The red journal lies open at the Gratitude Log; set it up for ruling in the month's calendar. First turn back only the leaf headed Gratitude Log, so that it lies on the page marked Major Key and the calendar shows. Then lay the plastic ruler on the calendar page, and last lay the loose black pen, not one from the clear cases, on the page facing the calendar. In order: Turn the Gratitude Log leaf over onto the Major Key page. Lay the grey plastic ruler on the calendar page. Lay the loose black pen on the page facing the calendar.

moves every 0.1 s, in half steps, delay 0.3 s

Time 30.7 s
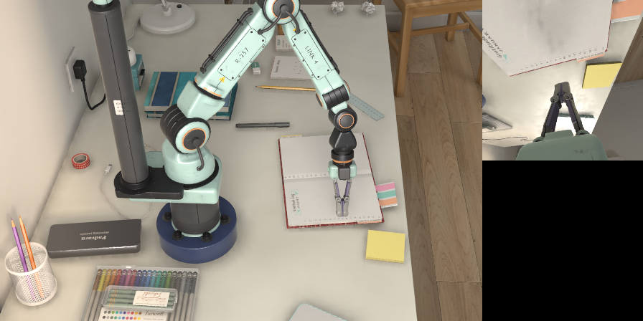C541 R535780525500595470600500501000e507671549

hold
R500500500
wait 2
R499506504
R500516510
R500522516
R499520518
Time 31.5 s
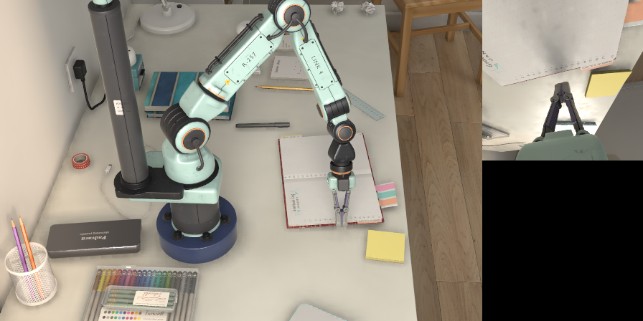C541 R535784525501595470600500501000e509674550

R499514518
R502508516
R502502514
R500498510
R499494508502498500500
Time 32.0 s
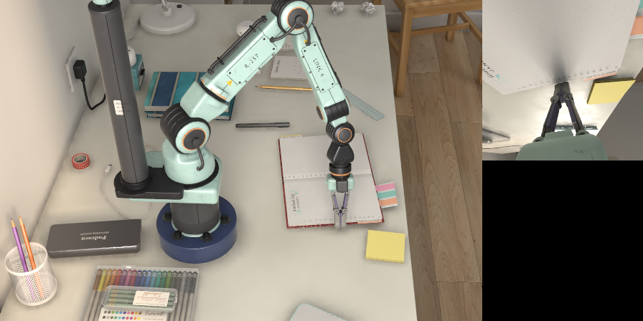C541 R535788528501595469600500501000e511677552

R499492506506500501500
R499490506516500500500
R501490506526500500500
R501492508536500500500
R501494508540500500500
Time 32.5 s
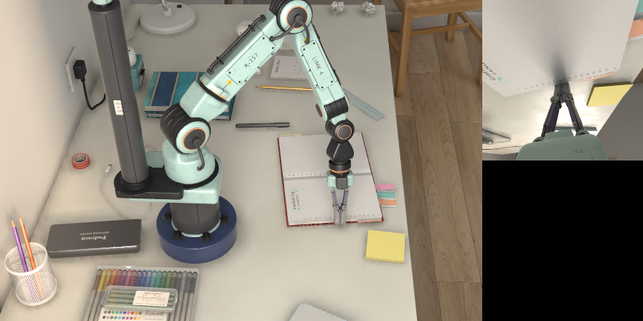C541 R535787530500596471600500502000e510676551

R498486510538500500500
R500470510528500500500
R500458510522500499500
R500452512522500501500
R500452514524500502500
